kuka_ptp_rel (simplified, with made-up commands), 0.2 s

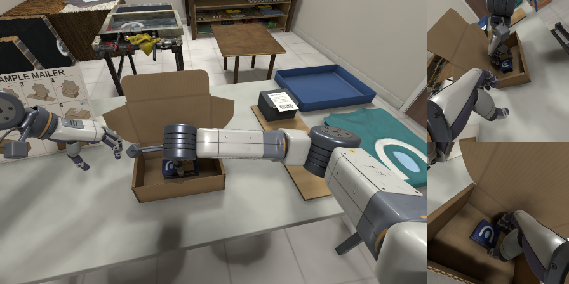R joints 66 20 -81 105 32 -91 81, 540 1 45, 0 0 -100, 100 -3 0, 50, tips 15 13 125, 21 78 125, 4 77 125, -12 77 122, -27 74 109. L joints 53 50 -42 104 89 -79 -28, 522 195 133, 0 0 -100, -34 94 0, 62, tips 15 -8 124, 21 -85 125, 4 -86 125, -13 -86 121, -28 -88 109. Torso joints 639. Base. Head -12 46. Camera 129 -17 552, 68 -14 -72, -21 -98 0

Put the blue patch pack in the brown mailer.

R: PTP_REL {A1 -0.57, A2 -0.10, A3 -0.30, A4 -0.58, A5 -0.65, A6 0.66, A7 0.01}
R: GRIP(35.3)
R: SET_thumb({thumb_x 0.5, thumb_y -4.0, thumb_z 0.1})
R: SET_index({index_x 0.0, index_y 1.8, index_z 0.7})
R: SET_middle({middle_x 0.8, middle_y 1.1, middle_z 1.0})
